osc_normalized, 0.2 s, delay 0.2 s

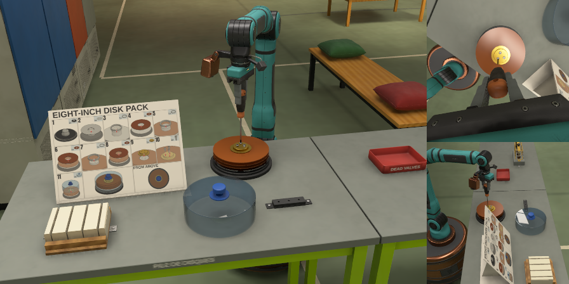R 569 -40 248, 0 -1 -100, 95 -32 0, 31. Base. Camera 1937 138 814, -87 -18 -47, -18 98 -3

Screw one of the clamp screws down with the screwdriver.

[-0.003, 0.002, 0.000, 0.003, 0.002, -0.520, 0.61, 0.000, 0.000, 0.000]
